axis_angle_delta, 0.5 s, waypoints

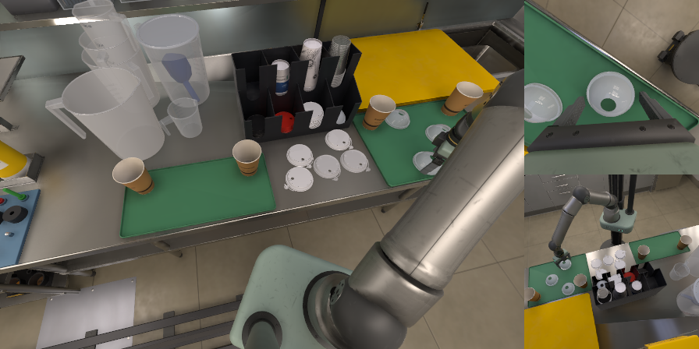R 596 -231 32, 8 -3 -100, -94 34 -8, 100. Base. Head 20 60. Camera -5 173 672, 47 17 -87, 35 -94 0

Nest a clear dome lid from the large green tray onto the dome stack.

position: 0.0 0.0 -0.8; rotation: -0.05 -0.24 -0.97 0.2
base: 0.0 0.0 0.0
head: 0.4 0.0
